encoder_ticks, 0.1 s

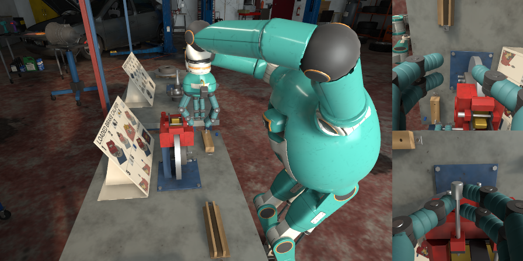R joints 115 50 -65 103 105 -100 -11, 439 -57 270, -5 0 -100, -4 100 0, 3, tips 0 -10 145, 12 12 146, -12 8 146. L joints 154 68 -110 101 -52 86 54, 460 169 362, 1 0 -100, 100 1 1, 30, tips 0 24 145, 12 -23 147, -12 -23 147. Torso joints 417. Base. Camera 525 795 686, -8 -87 -49, -100 9 -1
3355,2616,1306,3222,3247,910,1921,3,0,-10,145,12,12,146,-12,8,146,3805,2826,792,3194,1452,3028,2665,30,0,24,145,12,-23,147,-12,-23,147,417,0,0,2048

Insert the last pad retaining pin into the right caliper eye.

3356,2613,1300,3209,3244,911,1910,0,0,-2,141,12,4,143,-12,2,143,3803,2826,791,3194,1451,3026,2664,30,0,24,145,12,-23,147,-12,-23,147,418,0,0,2048
